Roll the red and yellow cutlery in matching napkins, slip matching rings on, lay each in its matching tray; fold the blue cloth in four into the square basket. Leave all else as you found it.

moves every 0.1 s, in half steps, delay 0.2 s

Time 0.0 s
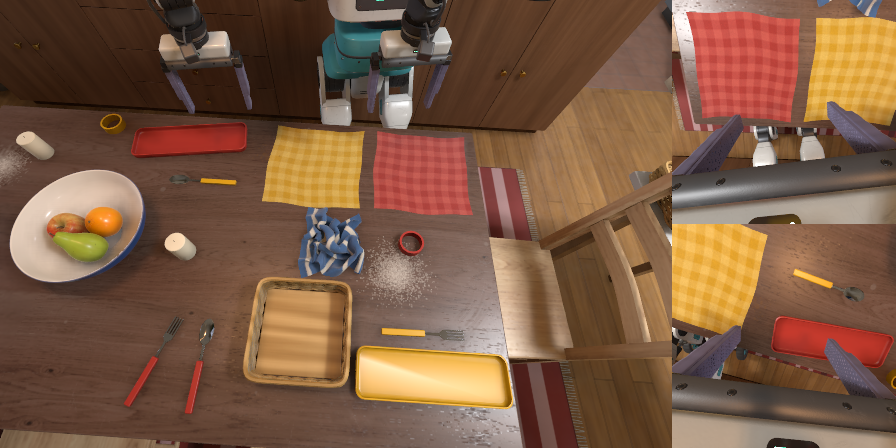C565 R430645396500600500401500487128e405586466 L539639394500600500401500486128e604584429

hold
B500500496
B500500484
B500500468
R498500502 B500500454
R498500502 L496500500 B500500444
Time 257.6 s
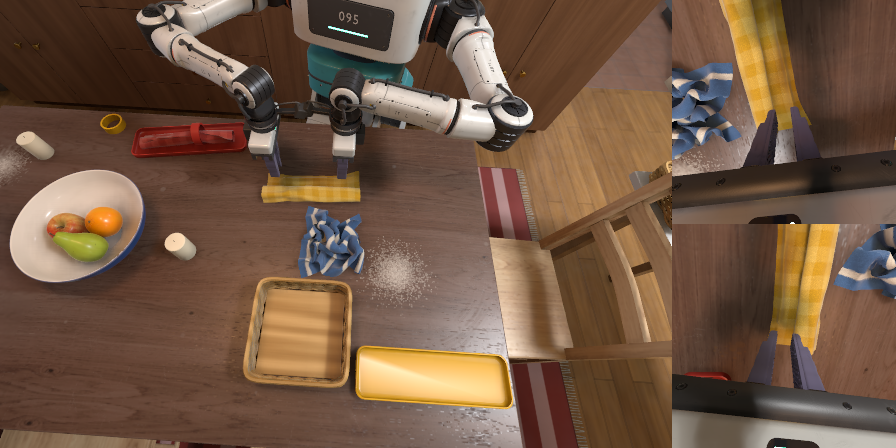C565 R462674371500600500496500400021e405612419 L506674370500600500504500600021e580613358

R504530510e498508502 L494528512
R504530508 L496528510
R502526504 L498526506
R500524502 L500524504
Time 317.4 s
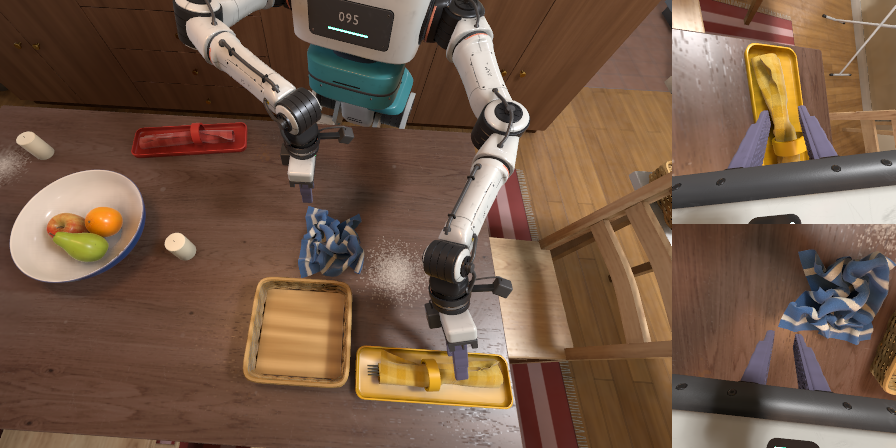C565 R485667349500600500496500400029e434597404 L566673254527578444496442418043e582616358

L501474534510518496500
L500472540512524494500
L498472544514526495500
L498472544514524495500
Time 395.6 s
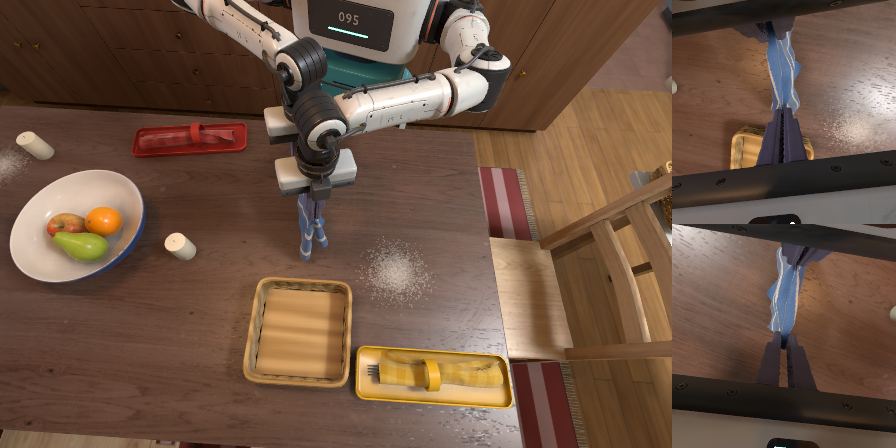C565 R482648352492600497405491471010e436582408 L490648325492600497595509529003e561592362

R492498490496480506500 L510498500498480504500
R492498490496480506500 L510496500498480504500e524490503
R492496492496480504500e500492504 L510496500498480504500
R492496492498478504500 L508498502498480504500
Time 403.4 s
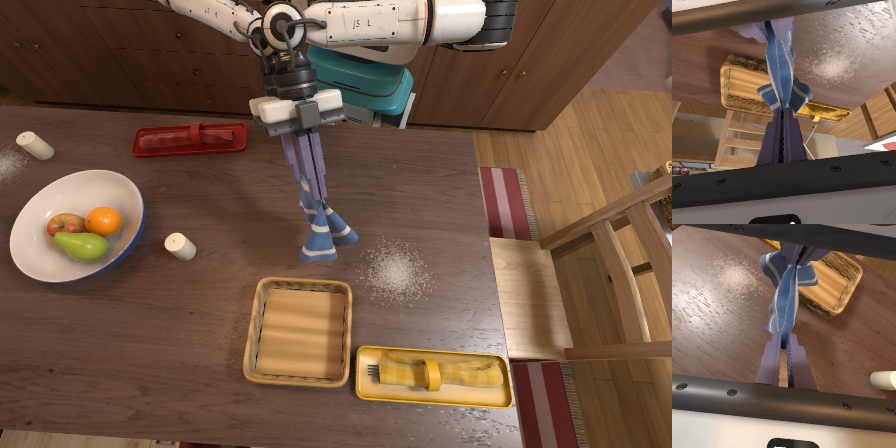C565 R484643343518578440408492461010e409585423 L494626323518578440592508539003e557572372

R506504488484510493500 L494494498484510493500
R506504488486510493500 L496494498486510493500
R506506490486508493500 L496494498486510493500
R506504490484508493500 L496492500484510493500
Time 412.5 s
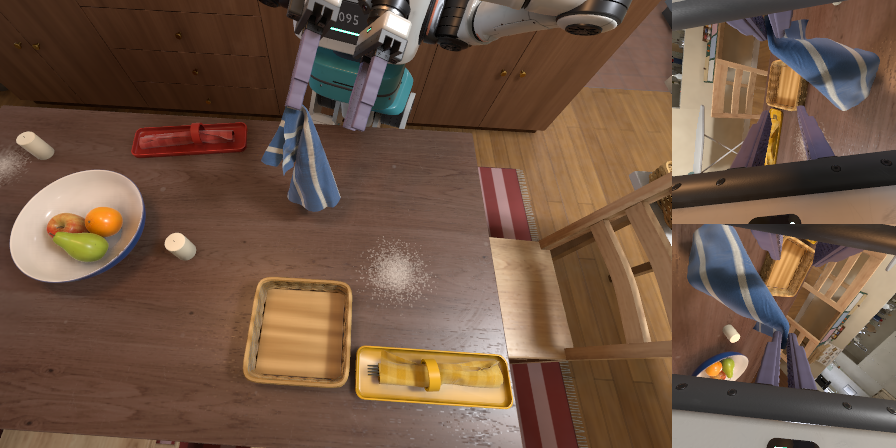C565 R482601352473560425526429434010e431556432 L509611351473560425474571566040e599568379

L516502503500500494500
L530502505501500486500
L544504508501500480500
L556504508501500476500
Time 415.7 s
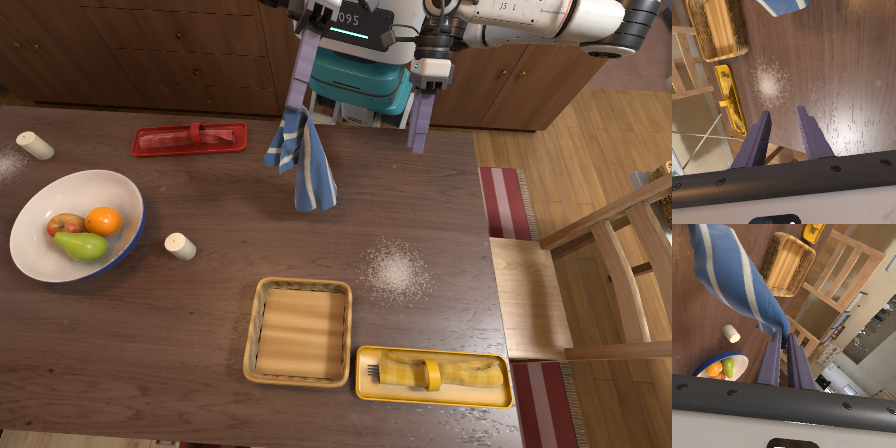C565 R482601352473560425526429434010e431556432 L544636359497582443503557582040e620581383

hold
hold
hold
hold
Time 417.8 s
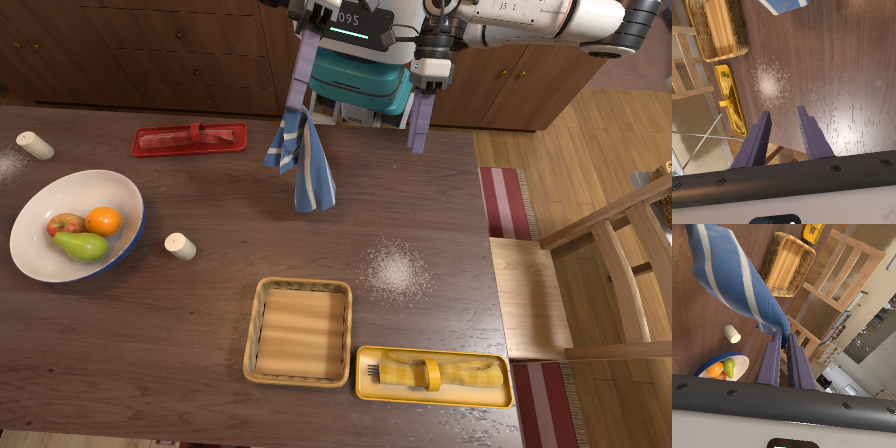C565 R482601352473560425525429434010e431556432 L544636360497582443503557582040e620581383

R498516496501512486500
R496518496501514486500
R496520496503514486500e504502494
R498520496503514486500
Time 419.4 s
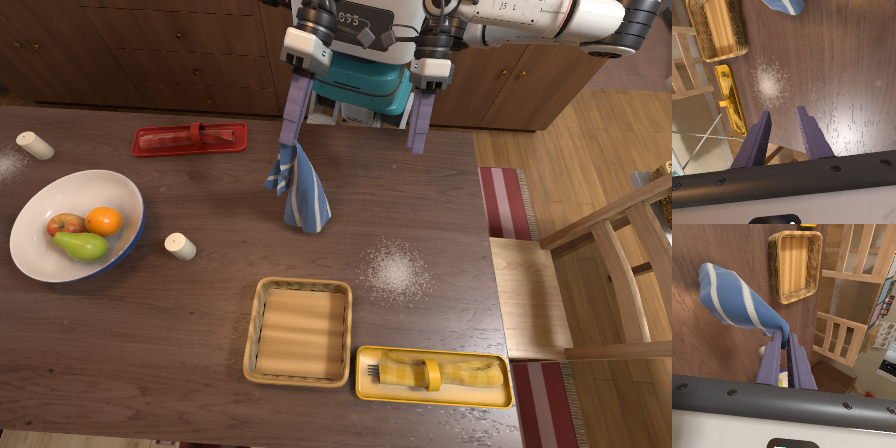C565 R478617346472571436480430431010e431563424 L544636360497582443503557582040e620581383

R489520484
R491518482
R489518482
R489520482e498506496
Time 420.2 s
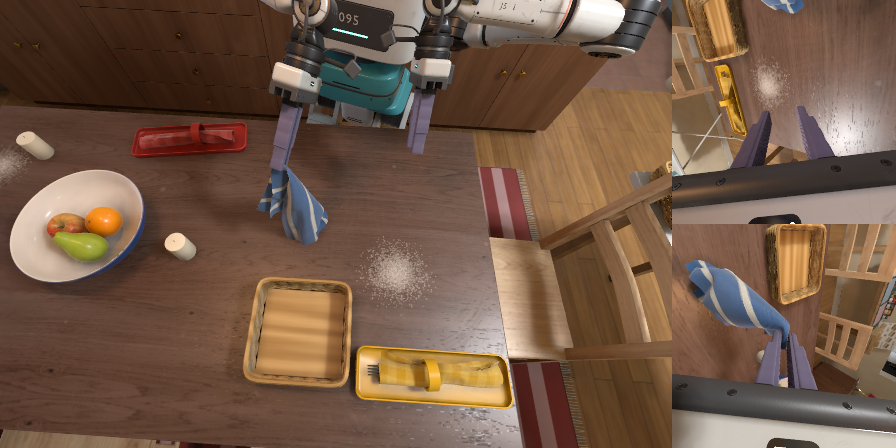C565 R473626337473572436479431431010e429567421 L545636360497582443503557582040e620581383

R489518482506498490500
R489518482506498490500
R489518482506500490500
R489520482506500490500
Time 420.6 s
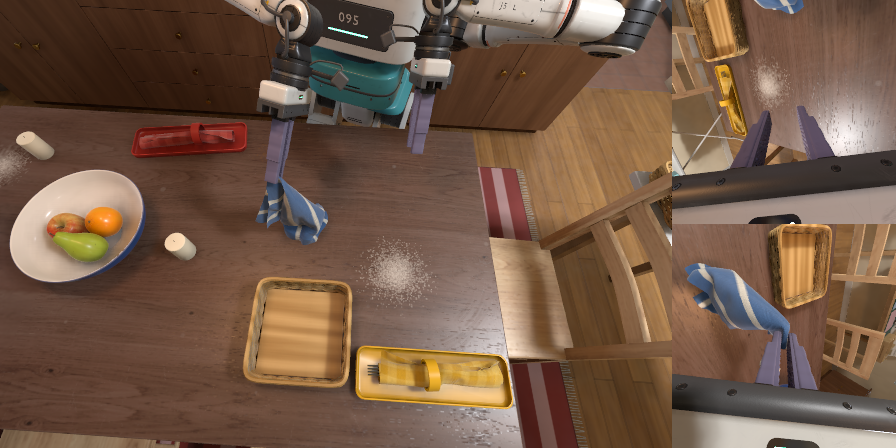C565 R471630333479576439476436427010e425572419 L544636359497582443503557582040e620581383

R489520482506498490500
R487520479504498490500
R487520479504498490500
R489518482506498490500
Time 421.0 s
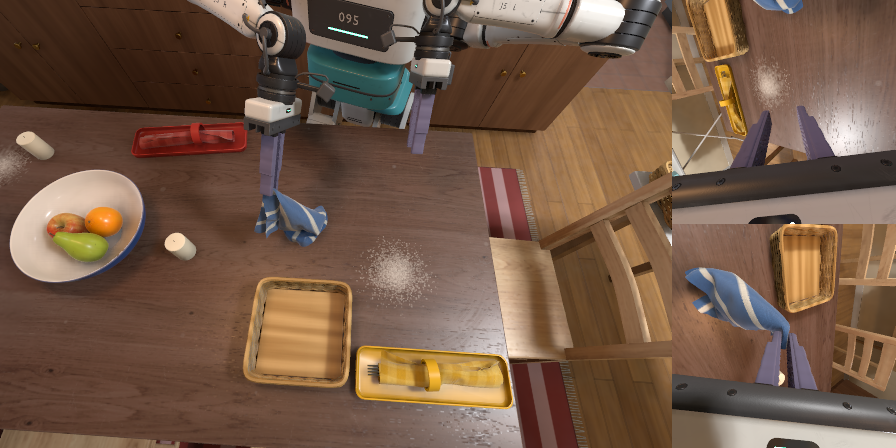C565 R468634329485581443472441424010e422576418 L545636359497582443503557582040e620581383

R489518482506498490500
R489518482506498490500
R491518484504498490500
R491516486504500490500
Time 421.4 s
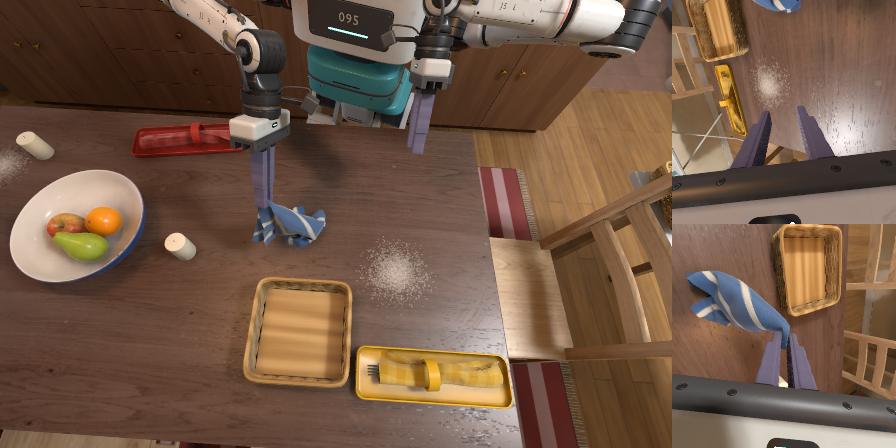C565 R465639325492584447468448421010e420581416 L545636359497582443503557582040e620581383

R492510490504500494500
R496506492
R500502496500500498500
R500500500
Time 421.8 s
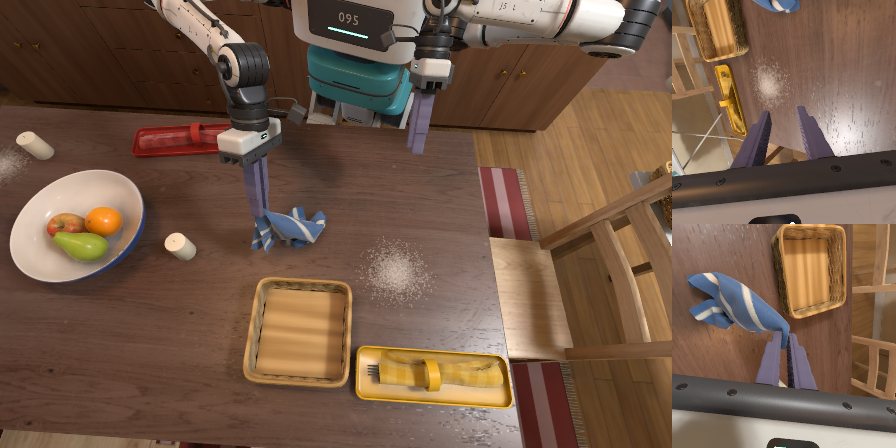C565 R464642322498587450466452419010e419586415 L544636359497582443503557582040e620581383

hold
hold
hold
R500500500
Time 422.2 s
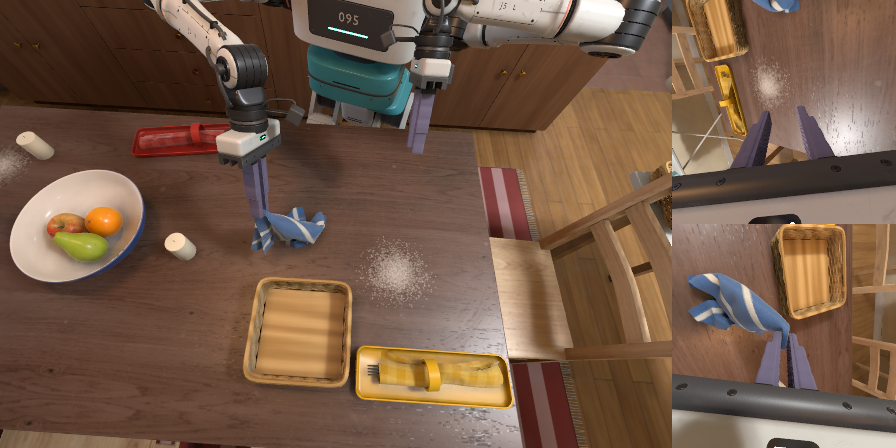C565 R464642322498586450466452419010e419586415 L544636359497582443503557582040e620581383

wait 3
R498502500 L498504500502498500500
R496506498502502500500 L494508498504498500500
R490514496502504498500e502500498 L486512495508496502500
R486520493502506496500 L480516495512492502500
R480522491502508496500 L476522495514490503500
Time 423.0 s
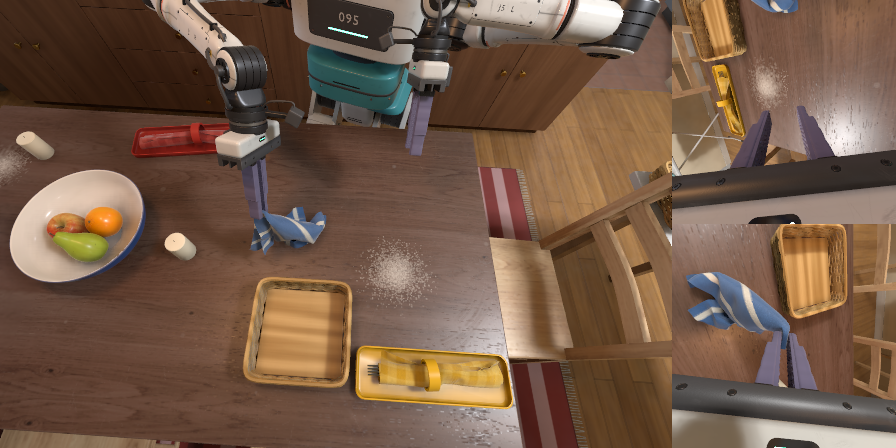C565 R463643321498587451465453419010e419586415 L543637359498583445502555583040e619581383

R480526491502508496500 L472524493516490505500
R480526491502508496500 L472524493516490507500
R480524491502510496500 L472524493516488505500
R480526491504508494500 L472524495516488505500
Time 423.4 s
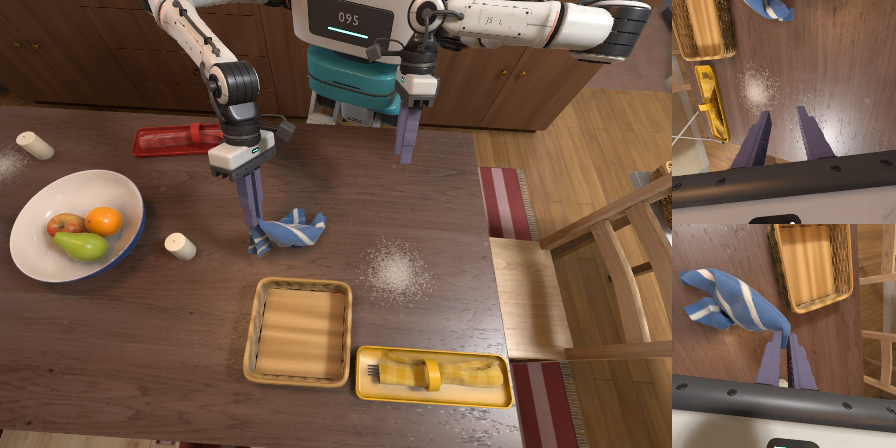C565 R459648320498588452459456420010e418588414 L538642358499589455494545589040e613581378

R480528491504508494500 L470524493516490505500
R480526491502508496500 L472524493516490505500
R480526493502508496500 L472522495514490505500
R480526493502506496500 L470520493514490505500
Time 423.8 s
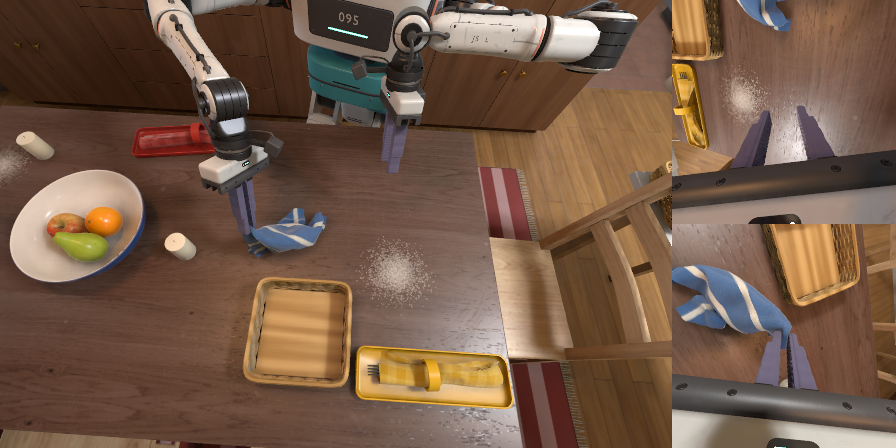C565 R455654318498589455452460422010e418592413 L532647356500594466485533593040e607582374

R482526493502506498500 L470520493514490505500
R482526493 L470520491512490502500
R484526495 L468518491510490502500e467500487
R482528495 L468518493510490502500
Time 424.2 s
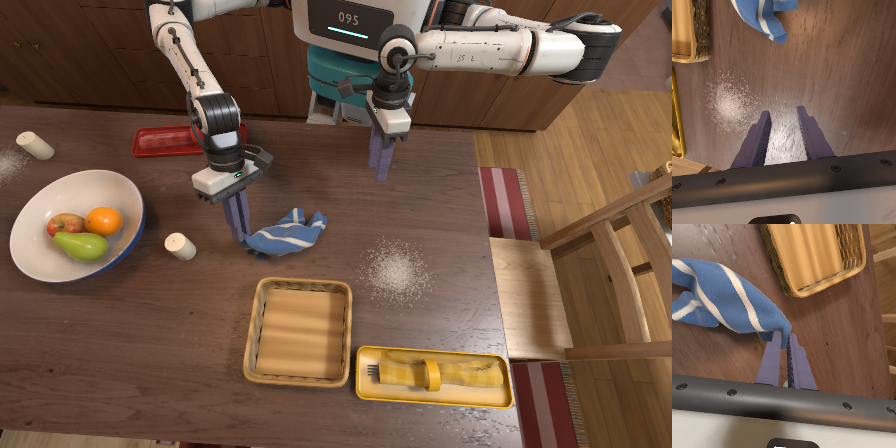C565 R450660316498590456447462424010e417596412 L525652355499597477476523594040e601584370

R482526493e496508502 L470518491510490500500
R482528493 L470518491510490500500
R484526495 L468516491510490502500
R484528497 L468516491510490502500
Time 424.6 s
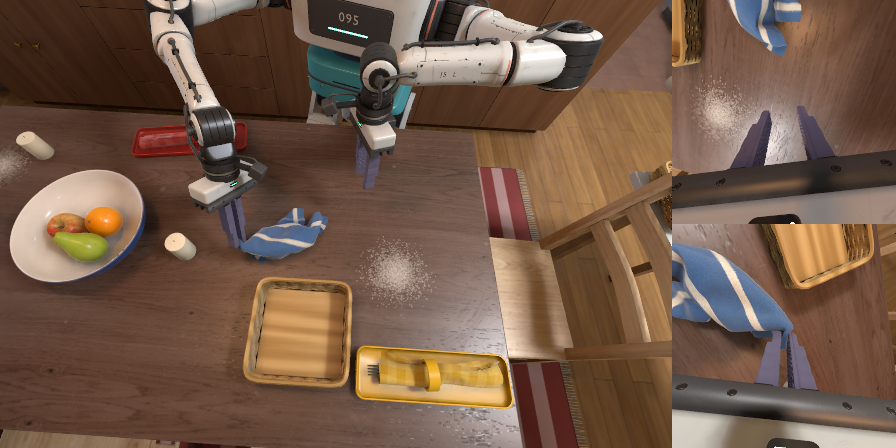C565 R446666315498590456447462424010e416599412 L518656353501599485468515594040e594585367

R482526495 L468516491508490502500
R482528493 L468516491510490500500
R482526493 L468516491510490500500
R484524495 L472516493508490502500
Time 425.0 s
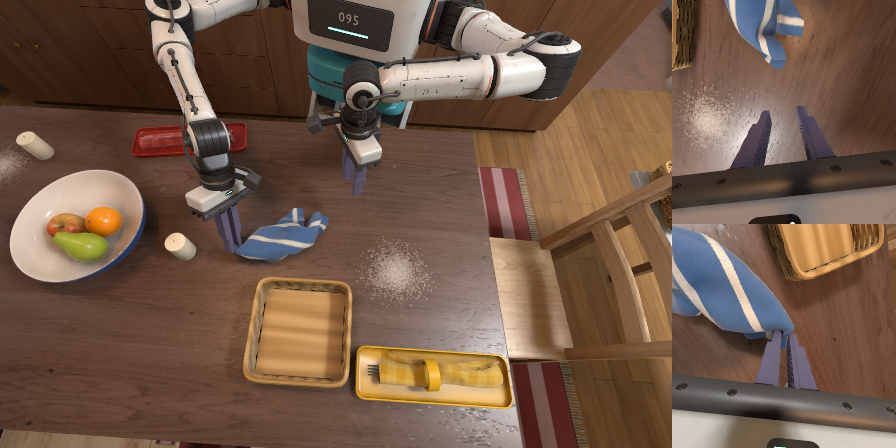C565 R443672314498590456447462424010e415602412 L511660351500600492461507592040e586587364

R486522497 L476514495508492502500
R490514498 L482508495506494500500
R494510498 L488504496
hold
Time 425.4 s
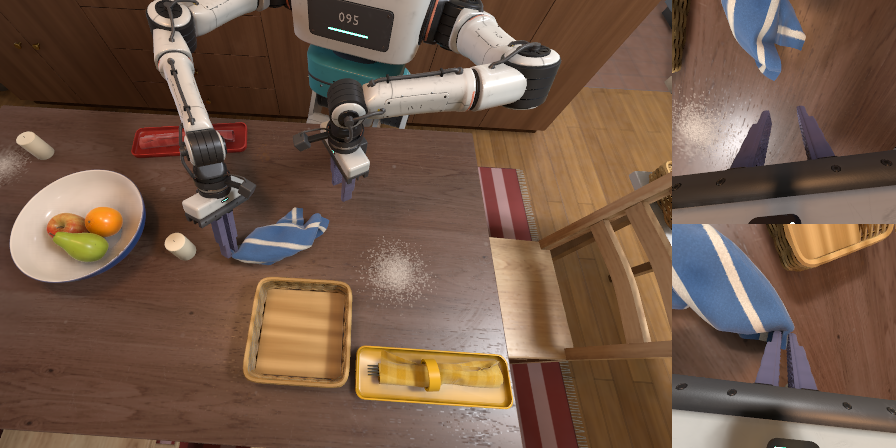C565 R439678313498590456447462424010e414606412 L505663349500600500455500589040e580590362

hold
hold
L500500500
hold
R500500500500500500530
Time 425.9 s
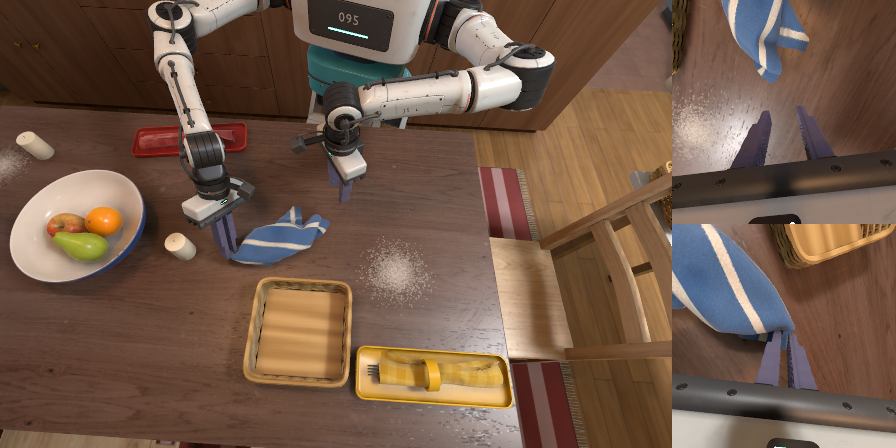C565 R439678313498590456447462424010e414607412 L504663349500600500454500589040e578591361

hold
hold
hold
hold
hold
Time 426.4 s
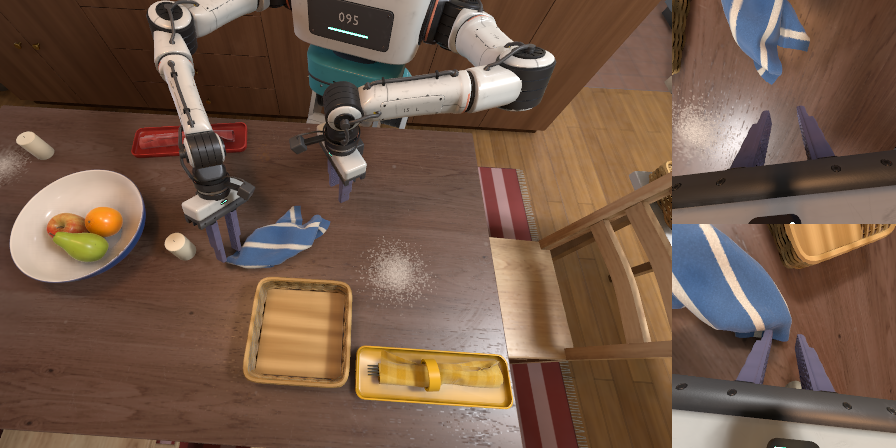C565 R439678313498590456447462424040e414607412 L504663349500600500454500589040e578591361

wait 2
R500496502
R502492502
R504484504
R506480508
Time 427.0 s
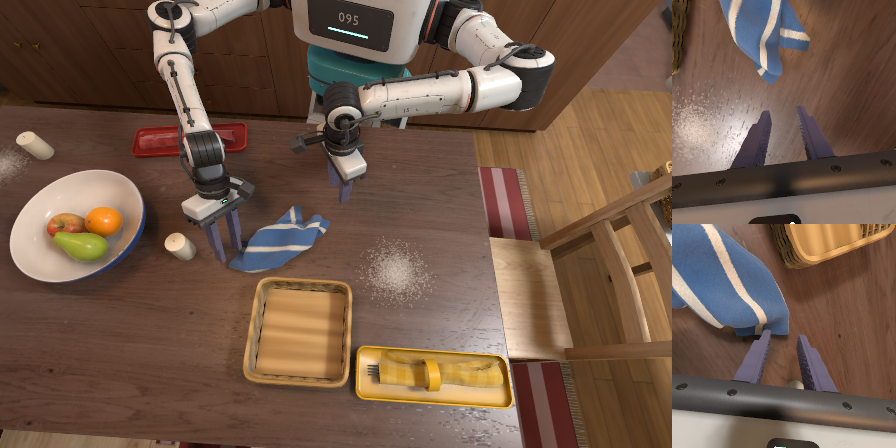C565 R439678313498590456447462424040e414606412 L504663349500600500454500589040e578591361

R506476510
R506472512e496478506
R506470512e494478510
R506472512e496482506
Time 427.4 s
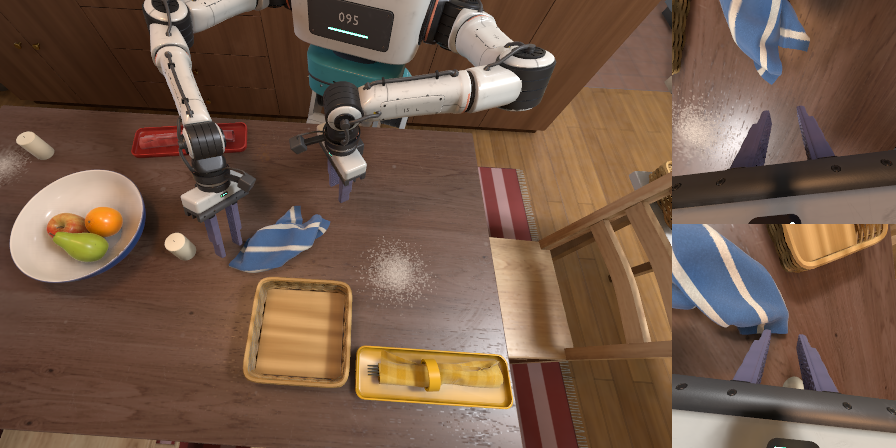C565 R440673315498590456447462424040e413604413 L504663349500600500454500589040e578591361

R509476518504502498500e496484508
R513478527508502498500e500482504
R521482537512504498500e502480504
R526488549516506499500
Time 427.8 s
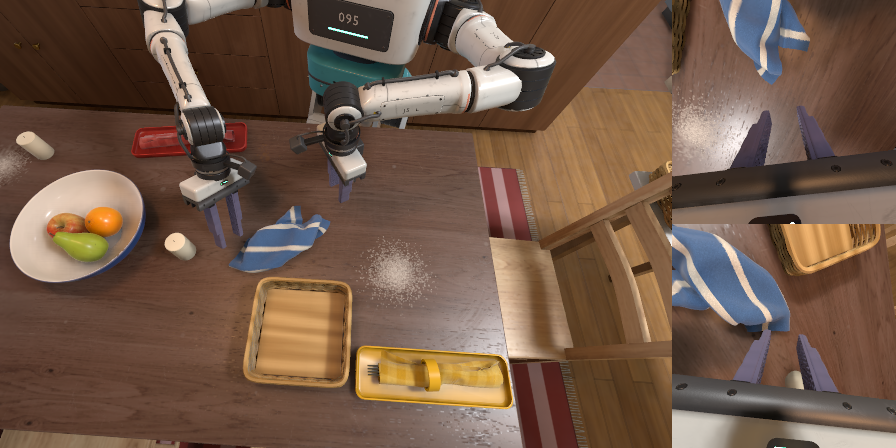C565 R442667318498591458446464424040e412600415 L504663349500600500454500589040e578591361

R528492555520508497500
R530492559522508497500
R530492561524508497500
R532492561524508497500e512484496
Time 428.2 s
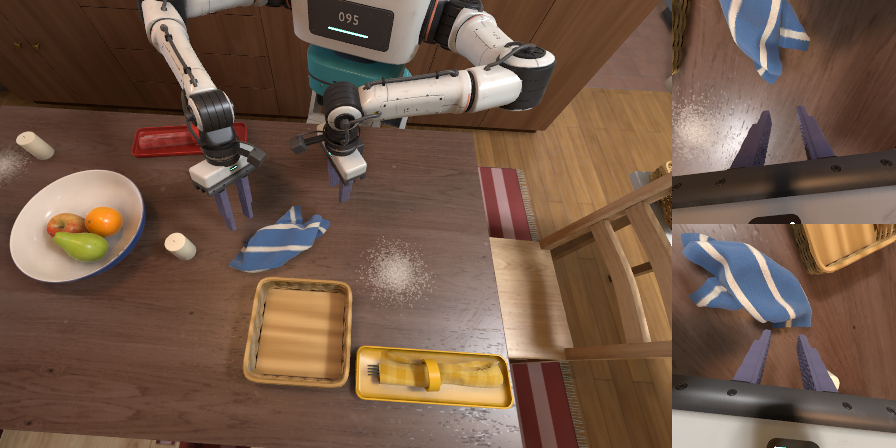C565 R447664329498595470442474423040e412596415 L504663349500600500454500589040e578591361

R530492561522508497500e512482496
R530492559522508497500
R528492555522508497500
R524492547518508497500
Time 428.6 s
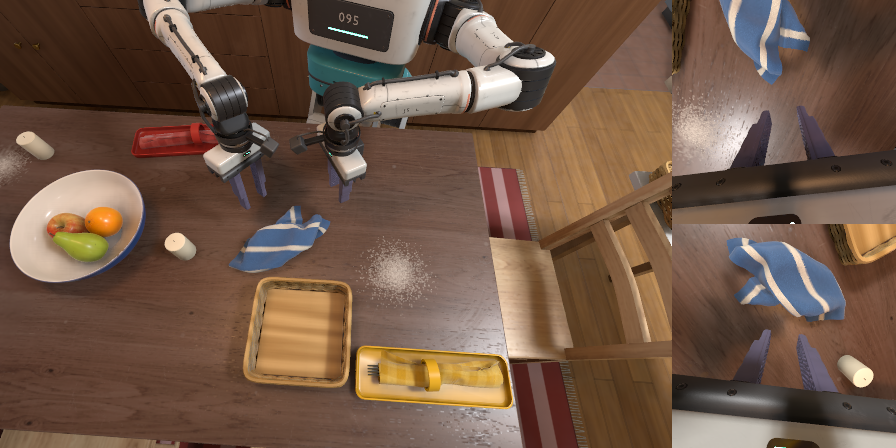C565 R454662343498599487436489424040e414592415 L504663349500600500454500589040e578591361

R517494535512504498500
R509498520508502498500
R506500510
R502500502502500500500
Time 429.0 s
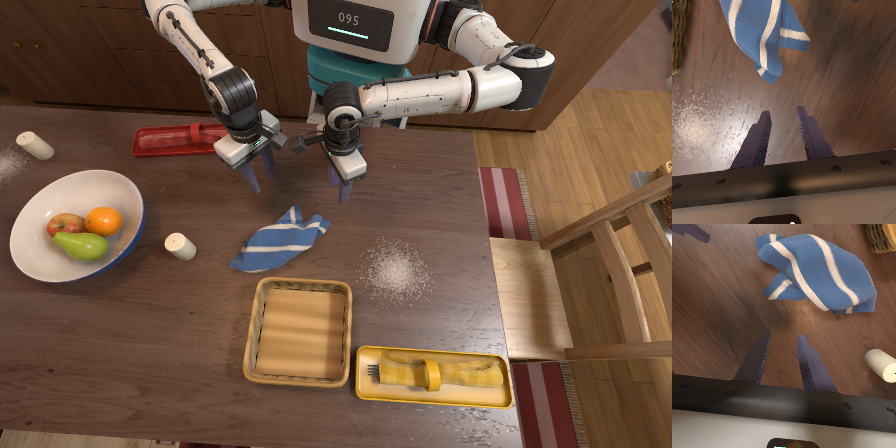C565 R459661352500600498433499426040e415591415 L504663349500600500454500589040e578591361

hold
hold
L498502498500496500500
L498504496500490500500
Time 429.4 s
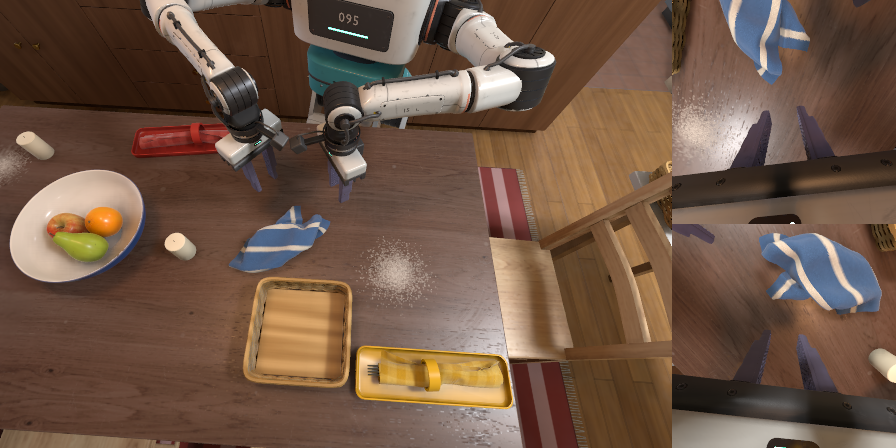C565 R459661353500600500433500426040e416591414 L504663349500600500454500589040e578591361

L496506494500484500500e498494502
L494508492500478502500
L492508490500472500500
L492512488500468500500
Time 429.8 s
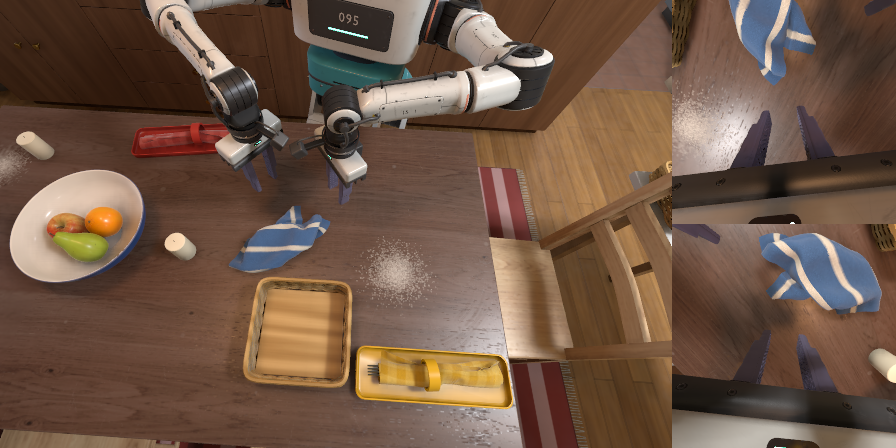C565 R459661353500600500433500426040e416591414 L503664348500600500446500584040e577590361

L490512488500466500500
L490510488500466500500
L491510486500468500500
L492512488500468500500
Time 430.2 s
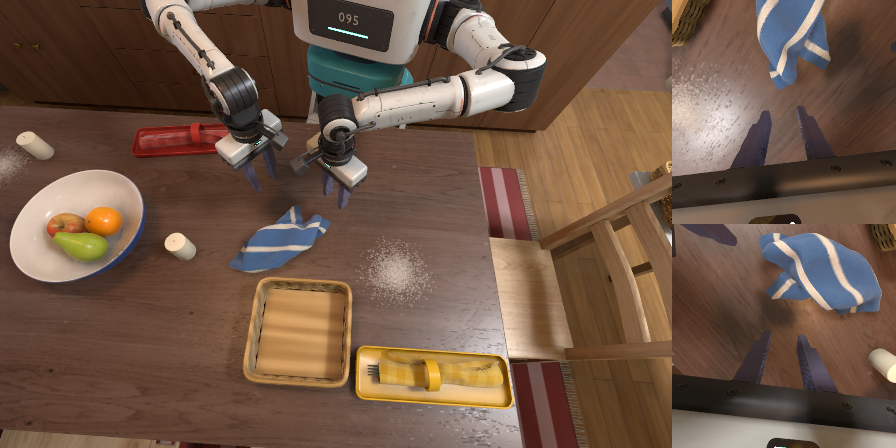C565 R459661353500600500433500426040e416591414 L502667345500600500427500568040e575591361

L492512488500468500500e490496502
L492510488500468500500
L491508486500466500500
L491512486500468500500
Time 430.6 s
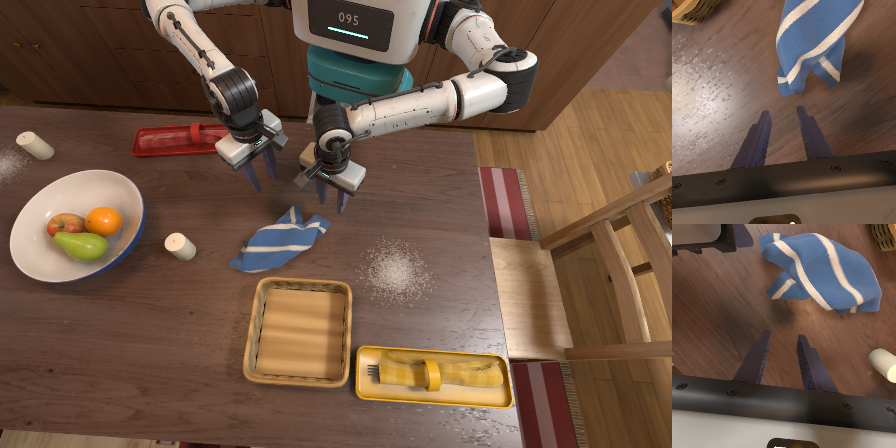C565 R459661353500600500433500426040e416591414 L500669342500600500412500547040e572592361

L492512488500472502500
L494508492498474502500
L496506494498482500500
L496504496500490500500
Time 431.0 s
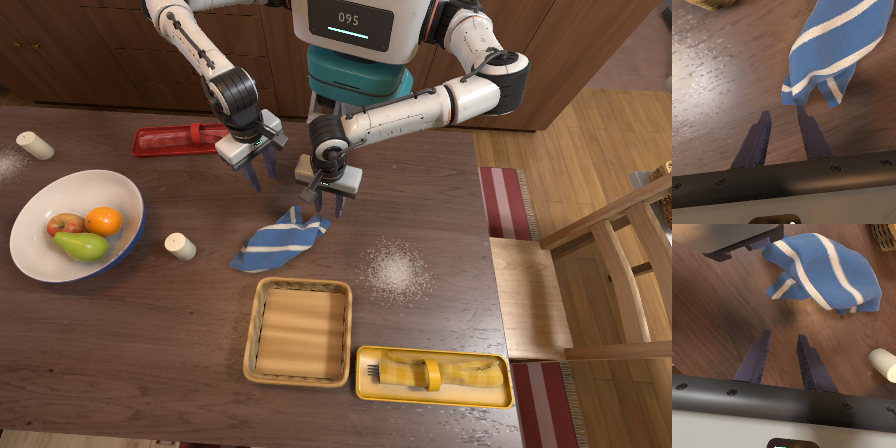C565 R459661353500600500433500426040e416591414 L498671339500600500403500525040e569593361

hold
hold
L500498500500500500500
hold
hold
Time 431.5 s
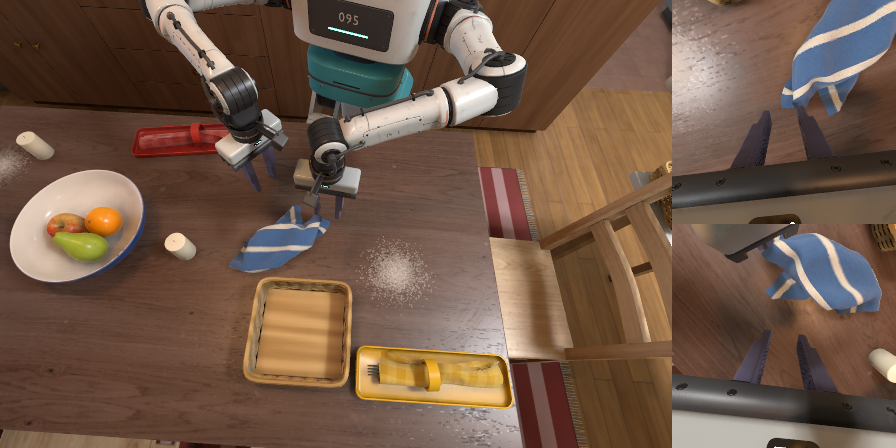C565 R459661353500600500433500426040e416591414 L497672339500600500402500518040e568593361

L496504500500502500500
L492510500500504500500
L484520499500506500500
L480528499500510500500
L480532501500510500500
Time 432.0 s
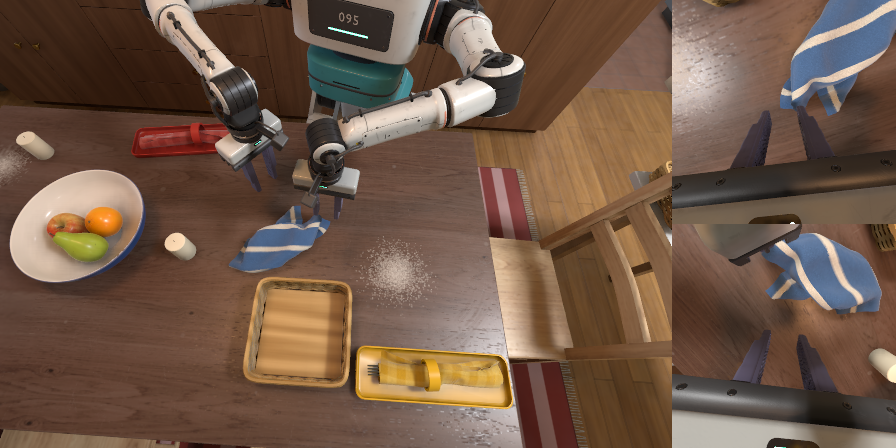C565 R459661353500600500433500426040e416591414 L497673338500600500402500519040e568594361

L484532499500506500500
L490532500500504500500e486510499
L496530500
L500528502
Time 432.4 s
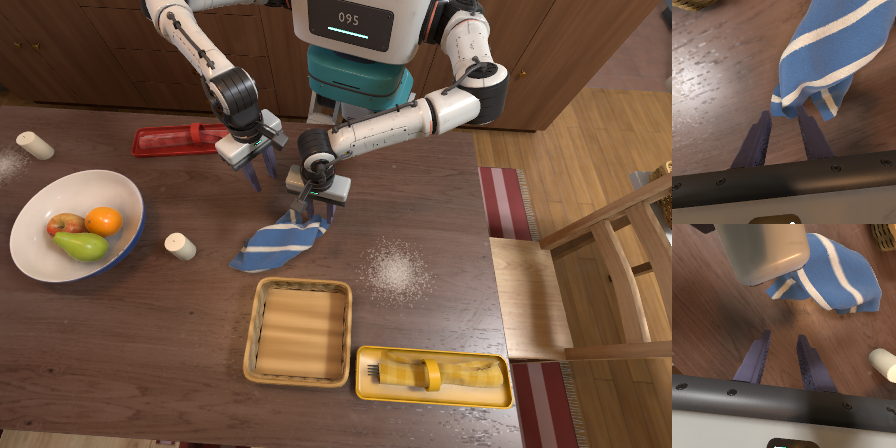C565 R459661353500600500433500426040e416591414 L492680339500600501403500526040e563598360

L500526500
L500518500
L500510500
hold
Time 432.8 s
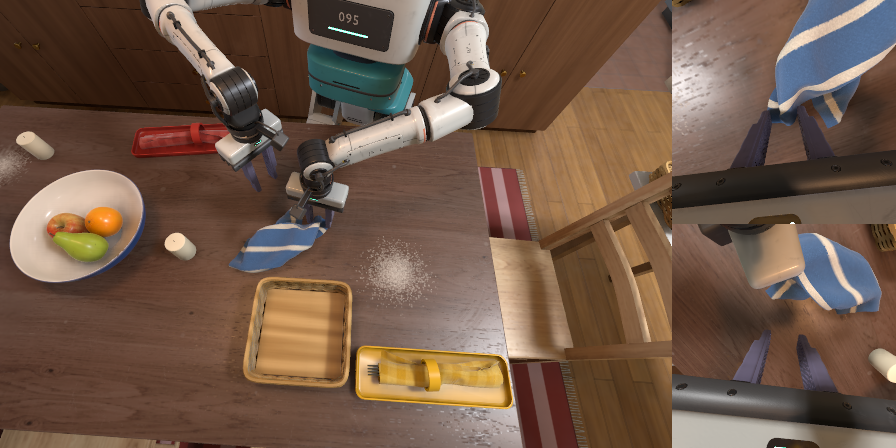C565 R459661353500600500433500426040e416591414 L492686338500600501404500526040e562601360

hold
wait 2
L500504500500500500496
L500506500500500500492
hold
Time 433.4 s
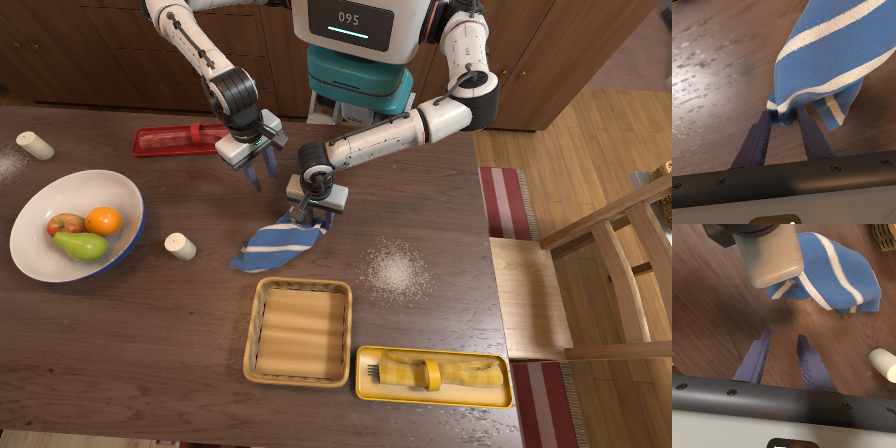C565 R459661353500600500433500426040e416591414 L492687338500600500404500526040e562601359

hold
hold
hold
hold
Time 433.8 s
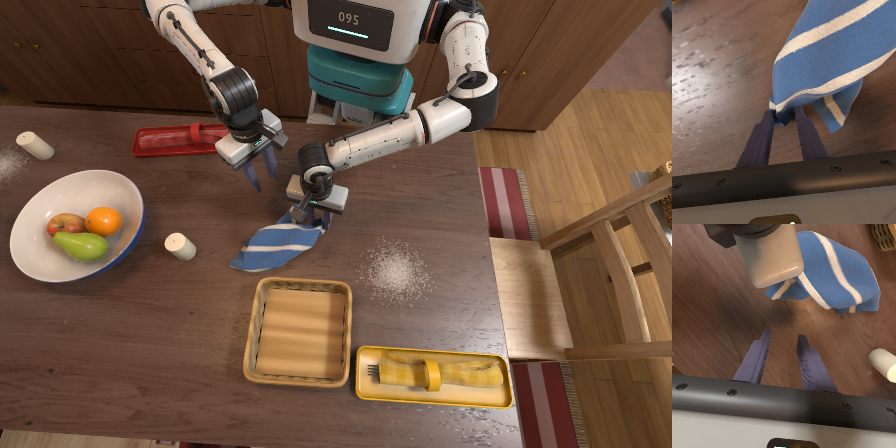C565 R459661353500600500433500426040e416591414 L492688338500600500404500526032e562602359

L500502500500500500497
hold
L500502500500500500497
hold
L500502500500500500496
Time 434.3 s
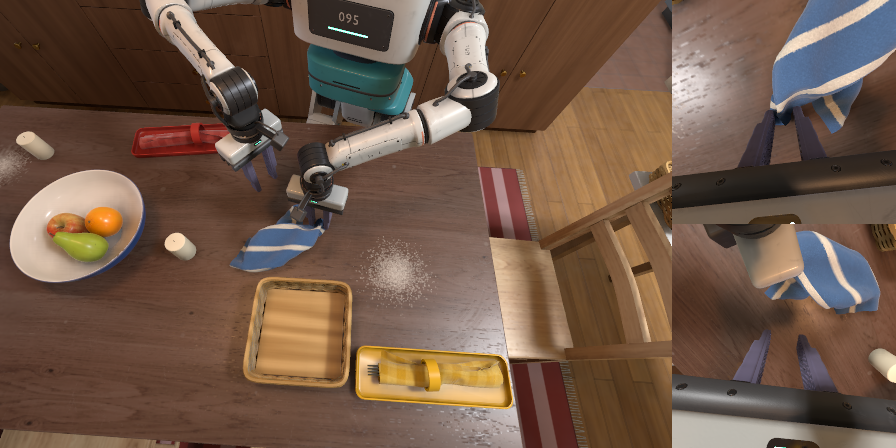C565 R459661353500600500433500426040e416591414 L492688338500600500404500526029e562601359

hold
L500502500500500500496
hold
L500502502500500500497
